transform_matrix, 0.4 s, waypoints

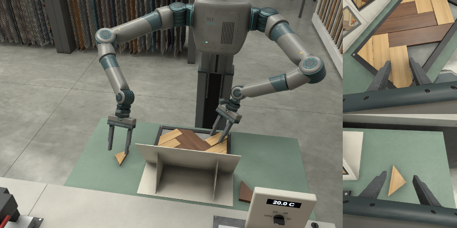R 723 -427 901, 49 -7 -87, -14 -99 0, 77. L 531 40 887, 34 -33 -88, -70 -71 0, 54. Base. Camera 1748 7 1953, -78 -13 -61, -17 99 0
right matrix: 0.858 -0.140 0.494 0.723 -0.122 -0.990 -0.067 -0.427 0.498 -0.003 -0.867 0.901; gripper: 0.077
left matrix: 0.625 -0.705 0.335 0.531 -0.621 -0.709 -0.333 0.040 0.473 0.000 -0.881 0.887; gripper: 0.054
base: 0.000 0.000 0.000

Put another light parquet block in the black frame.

right matrix: 0.858 -0.140 0.494 0.723 -0.122 -0.990 -0.068 -0.427 0.498 -0.002 -0.867 0.901
left matrix: 0.625 -0.705 0.335 0.532 -0.621 -0.709 -0.334 0.040 0.473 0.000 -0.881 0.883; gripper: 0.048
